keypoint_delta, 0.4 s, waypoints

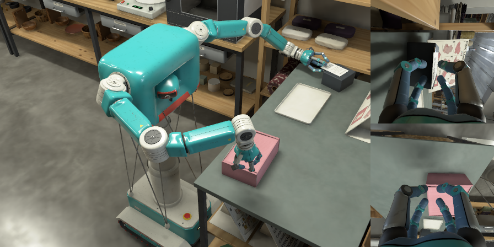R 171 1052 996, 15 97 17, -24 -13 96, 28, tips 0 -21 123, 21 0 123, 0 20 123, -21 0 123. L 662 1131 1757, 82 18 -54, 49 -69 53, 35, tips 0 24 123, 24 0 123, 0 -24 123, -24 0 123. Base. Camera 1206, -4 65 76, 100 6 0

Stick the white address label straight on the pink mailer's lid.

R499500502502499493500499502t500500500i500500500m500500500r500500500 L502500496498503498502497502t500497500i498500500m500503500r503500500 B500500500
